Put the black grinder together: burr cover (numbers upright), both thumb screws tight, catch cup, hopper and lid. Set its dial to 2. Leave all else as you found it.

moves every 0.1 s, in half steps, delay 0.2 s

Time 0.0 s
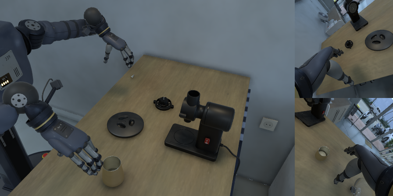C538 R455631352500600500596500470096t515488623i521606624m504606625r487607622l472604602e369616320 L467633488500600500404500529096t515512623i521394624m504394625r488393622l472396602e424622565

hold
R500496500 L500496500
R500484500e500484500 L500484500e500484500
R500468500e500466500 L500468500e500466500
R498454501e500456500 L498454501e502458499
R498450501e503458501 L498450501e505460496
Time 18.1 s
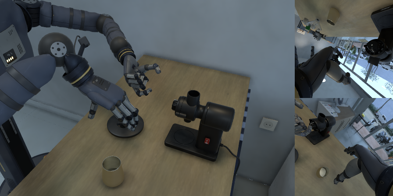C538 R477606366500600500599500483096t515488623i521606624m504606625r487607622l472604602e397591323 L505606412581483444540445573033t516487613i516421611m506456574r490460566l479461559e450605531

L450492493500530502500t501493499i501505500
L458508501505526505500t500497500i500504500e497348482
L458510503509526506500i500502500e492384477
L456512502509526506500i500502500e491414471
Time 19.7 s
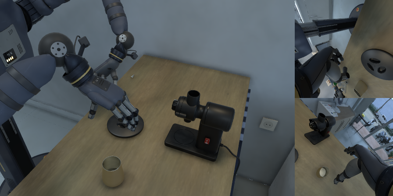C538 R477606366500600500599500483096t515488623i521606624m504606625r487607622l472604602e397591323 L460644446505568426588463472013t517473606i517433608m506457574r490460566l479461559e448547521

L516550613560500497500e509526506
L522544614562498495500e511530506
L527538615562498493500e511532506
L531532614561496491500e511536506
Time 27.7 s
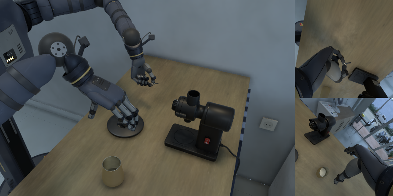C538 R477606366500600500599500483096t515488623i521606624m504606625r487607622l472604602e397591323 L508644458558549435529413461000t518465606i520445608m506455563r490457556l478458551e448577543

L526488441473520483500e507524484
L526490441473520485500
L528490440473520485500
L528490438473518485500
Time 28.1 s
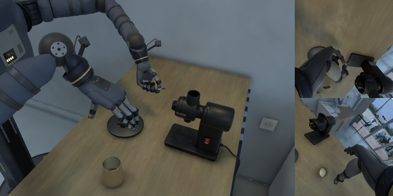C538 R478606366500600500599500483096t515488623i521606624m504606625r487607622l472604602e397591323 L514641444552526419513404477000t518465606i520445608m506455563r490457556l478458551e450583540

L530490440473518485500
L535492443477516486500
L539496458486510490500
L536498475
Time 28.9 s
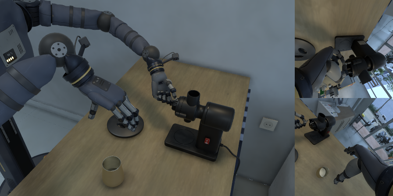C538 R478606366500600500599500483096t515488623i521606624m504606625r487607622l472604602e397591323 L527637424537496407496400503000t518465606i519445608m506455563r490457556l478458551e453600525

Lm500501501
hold
hold
hold
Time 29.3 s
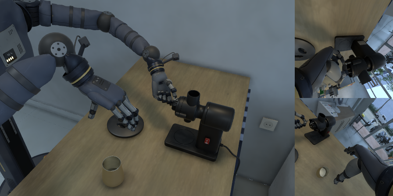C538 R478606366500600500599500483096t515488623i521606624m504606625r487607622l472604602e397591323 L527637424537496407496400503000t518465606i519445608m506455563r490457556l478458551e453600525

hold
L503498495499502496500
L507496493501502494500
L505496493
L505496495500500498500
hold
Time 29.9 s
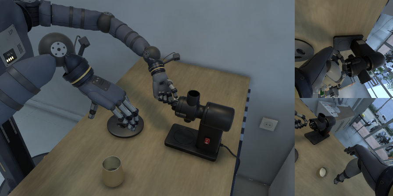C538 R478606366500600500599500483096t515488623i521606624m504606625r487607622l472604602e397591323 L528636423536495407494400503000t518465606i519445608m506456563r490457556l478458551e453600524

L504500499
hold
Lt501495498r500500501
L502498500t501494497i501505497
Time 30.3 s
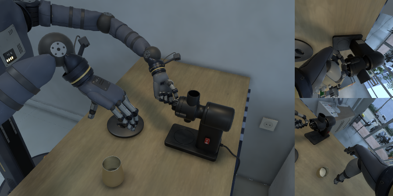C538 R477606366500600500599500483096t515488623i521606624m504606625r487607622l472604602e397591323 L529636423536495407493400503000t518465606i519445608m506456563r490457556l478458551e453601523

Lt501493497i501506497
Lt501492496i501508496r500499499
Lt501491496
L500500500i502509495
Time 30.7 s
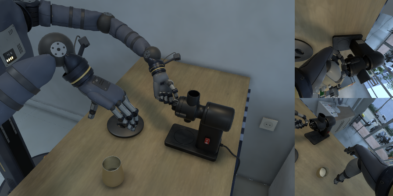C538 R477606366500600500599500483096t515488623i521606624m504606625r487607622l472604602e397591323 L529636423536495407493400503000t518465606i519445608m506456563r490457557l478458551e453601523

L500500498m500499499
L499500496t501492496i501508496
L501500496500502500500t501495497i500505497
L501500496502506502500t501494497i501506497
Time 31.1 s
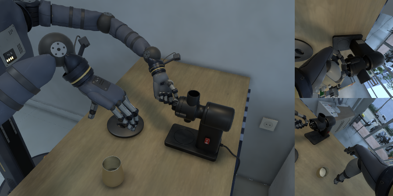C538 R478606366500600500599500483096t515488623i521606624m504606625r487607622l472604602e397591323 L528636423536495407493400503000t518465606i519445608m506455563r490457556l478458551e453601523

L500500500503510504500t501496498i501504498
L501498504503514506500m500500501
L503498506503516506500
L503498504503516506500
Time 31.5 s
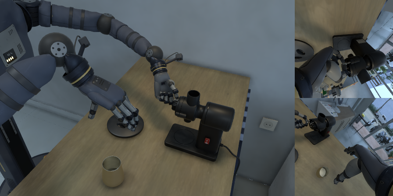C538 R478606366500600500599500483096t515488623i521606624m504606625r487607622l472604602e397591323 L529636422531497405495400502001t519465606i519445608m506455562r490457556l478458551e453601522

L503498504503516508500
L503496504503516508500
L503496506503516506500
L503498506503516506500
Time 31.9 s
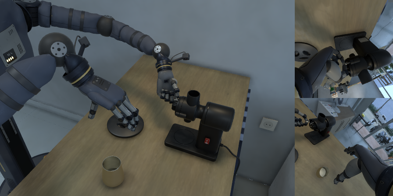C538 R478606366500600500599500483096t515488623i521606624m504606625r487607622l472604602e397591323 L529636423520500402500400500001t519465606i519445608m506455563r490457556l478458551e454602518

L502498502501510504500
L502498500500506502500
hold
hold
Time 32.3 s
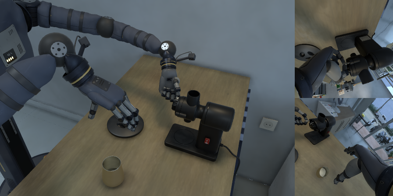C538 R478606366500600500599500483096t515488623i521606624m504606625r487607622l472604602e397591323 L529636424510502401504400498001t519465606i519445608m506455563r490457556l478458551e455601512

L500500500
hold
hold
L504500497
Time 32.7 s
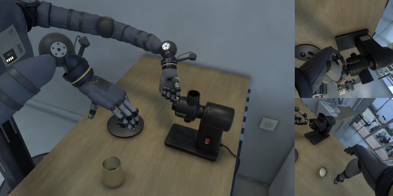C538 R478606366500600500599500483096t515488623i521606624m504606625r487607622l472604602e397591323 L529635424509502400504400498001t519465606i519445608m506455563r490457556l478458551e455601511

L506500497
L506498497
L506500497
L508500497
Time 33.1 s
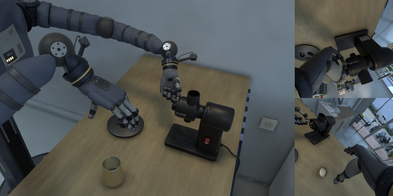C538 R478606366500600500599500483096t515488623i521606624m504606625r487607622l472604602e397591323 L530636423509502400504400498001t519465606i519445608m506455563r490457556l478458551e455601509

L508498497
Lt500496498i501505497m500501500r500501500
Lt501495498i501506497
Lt500494497i501507496r499500500
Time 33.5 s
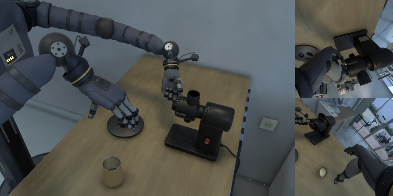C538 R477606366500600500599500483096t515488623i521606624m504606625r487607622l472604602e397591323 L531636423509502400504400498001t518465606i519444608m506455563r490457556l478458551e455600506

Lt501493497i501508496
Lt501494498i501506497
L500498498t501498499i501502499r501500500
Lt500501500i500499500
L500498500t500503500i500498500
Lt500504500i500497500
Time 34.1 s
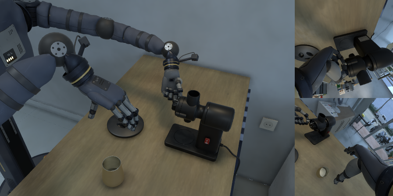C538 R478606366500600500599500483096t515488623i521606624m504606625r487607622l472604602e397591323 L531636423509502400504400498000t518465606i519444608m506455563r490457556l478458551e455600506

Lt500505500i500496500
L498500500t499511500i498486499m500501505r500502503l501502502
L495500505t499511500i498484499m500500506r500503504l500501503
L490500514t499509501i498489500m500500506r499502506l500502506
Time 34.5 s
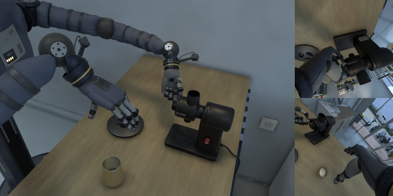C538 R478606366500600500599500483096t515488623i521606624m504606625r487607622l472604602e397591323 L531635423509502400504400498008t518470606i519439608m506456563r491457556l478458551e456600506

L481500530m500500506
L472500546l500500503
L463500557m500500503r500500502l500500502
L462498558t499500500m500500502r500500502
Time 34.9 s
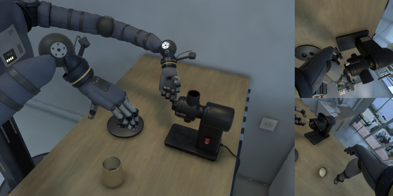C538 R478606366500600500599500483096t515488623i521606624m504606625r487607622l472604602e397591323 L528635427510503400504400498025t517481607i516426608m506456572r490460563l478461557e455601513

L476498535r500500502
L492500510r500500502l501500501
hold
hold
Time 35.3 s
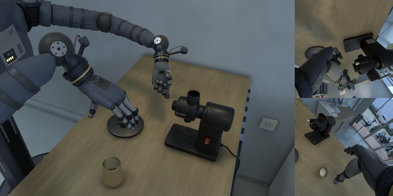C538 R477605366500600500599500483096t515488623i521606624m504606625r487607622l472604602e397591323 L522635437510502400504400498025t516481607i516426608m506456574r490460565l478461559e451602529

hold
hold
L498498502
L500498502
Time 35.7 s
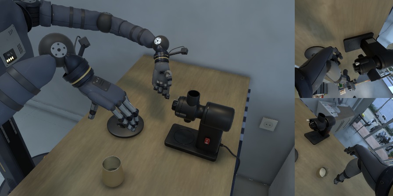C538 R478606366500600500599500483096t515488623i521606624m504606625r487607622l472604602e397591323 L522635436509502400504400498025t516481607i516426608m506456574r490460566l479461559e452602528

hold
hold
hold
Lt501500501i500499502
Lt501504508i498493510
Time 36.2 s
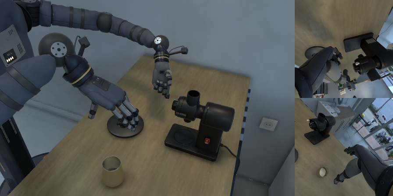C538 R478606366500600500599500483096t515488623i521606624m504606625r487607622l472604602e397591323 L522635437509502400504400498025t516481607i516426608m506456574r490460566l479461559e451602529

Lt501514516i498481516
Lt500525515i499476513
Lt499525508i501482506
Li501489500
Lt499508499i501495499
